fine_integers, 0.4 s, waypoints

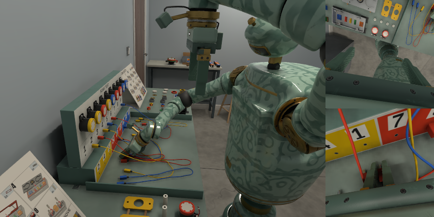R 604 -164 17, 70 -10 -71, -14 -99 1, 12. L 348 220 491, 0 0 -100, 0 -100 0, 110. Base. Camera 431 711 620, -1 -93 -38, -100 0 4
60416,-16375,1746,28465,-1915,11728,1171,34820,22008,49106,31394,59,-11,11000,0,0,0

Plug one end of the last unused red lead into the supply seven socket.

61216,-16375,1746,28462,-1906,11750,2671,34760,21990,49186,31394,58,-5,11000,-11,2,-1
